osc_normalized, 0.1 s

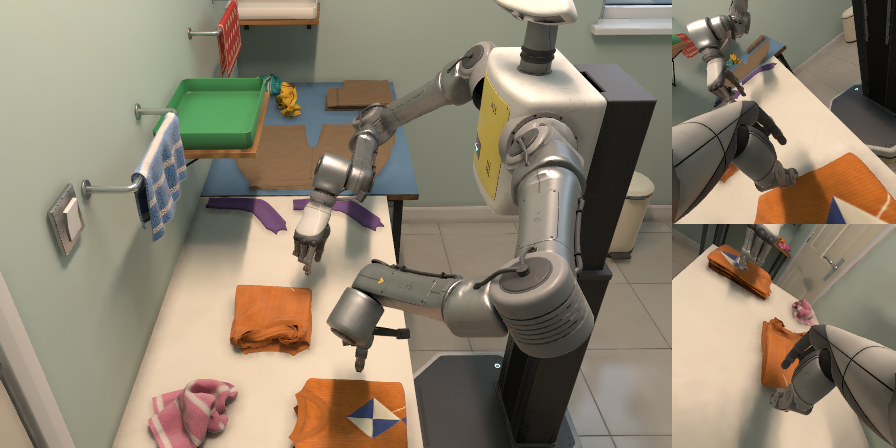R 513 18 87, 8 2 -100, 42 90 5, 25, tips 14 22 134, 17 80 136, 7 47 80, -11 43 71. L 408 322 92, -1 0 -100, 0 100 0, 26, tips 14 -22 134, 17 -80 135, 7 -47 80, -11 -43 71. Base. Camera 453 1150 984, 0 -82 -57, -100 0 -1

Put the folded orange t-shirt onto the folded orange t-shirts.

[0.006, 0.009, -0.008, 0.003, -0.012, 0.066, 0.52, 0.000, 0.000, 0.000, 0.000, 0.000, 0.000, 0.000, 0.000, 0.000, 0.000, 0.000, 0.000, 0.101, -0.093, 0.004, 0.000, 0.000, 0.000, 0.49, 0.000, 0.000, 0.000, 0.000, 0.000, 0.000, 0.000, 0.000, 0.000, 0.000, 0.000, 0.000, 0.000, 0.000, 0.000]
